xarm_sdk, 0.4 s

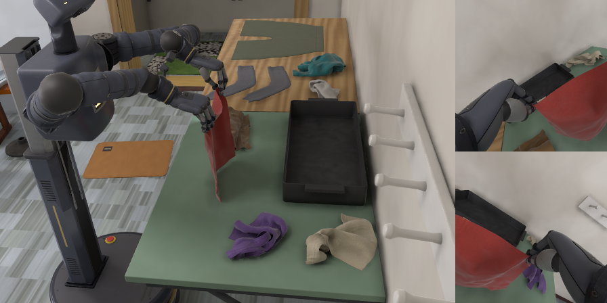R 506 -128 291, 26 11 -96, 97 -1 26, 0, tips 14 48 124, 23 53 127, 4 51 125, -12 47 122, -28 49 109. L 505 88 293, 26 -10 -96, -97 0 -26, 0, tips 14 -50 122, 22 -56 127, 3 -48 125, -13 -47 122, -27 -49 109. Base. Camera 801 -1345 1019, -16 82 -55, 99 15 -6
right.set_servo_cartesian([506.0, -127.6, 291.2, 165.0, -6.2, 91.3])
right.set_gripper_position(0)
right.move_thumb(14.4, 48.0, 124.1)
right.move_index(23.0, 53.3, 126.6)
right.move_middle(3.9, 50.5, 125.0)
right.move_ring(-12.2, 46.8, 122.0)
right.move_little(-27.7, 49.1, 109.4)
left.set_servo_cartesian([505.2, 88.4, 292.9, -165.0, -5.4, -91.2])
left.set_gripper_position(0)
left.move_thumb(14.2, -50.2, 122.0)
left.move_index(22.2, -55.6, 127.0)
left.move_middle(3.1, -47.7, 124.9)
left.move_ring(-12.5, -47.1, 122.0)
left.move_little(-27.5, -49.0, 109.3)
base.move(0.0, 0.0, 0.0)

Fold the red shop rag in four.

right.set_servo_cartesian([506.0, -127.7, 291.2, 165.0, -6.1, 91.3])
right.move_thumb(20.6, 87.1, 101.7)
right.move_index(18.0, 27.7, 114.3)
right.move_middle(4.9, 40.4, 119.6)
right.move_little(-27.6, 49.6, 109.4)
left.set_servo_cartesian([505.1, 88.4, 292.9, -165.0, -5.4, -91.1])
left.move_thumb(20.1, -80.1, 103.1)
left.move_index(18.8, -28.5, 114.2)
left.move_middle(4.9, -38.2, 118.6)
left.move_little(-27.5, -49.3, 109.3)
base.move(-0.1, 0.0, 0.0)
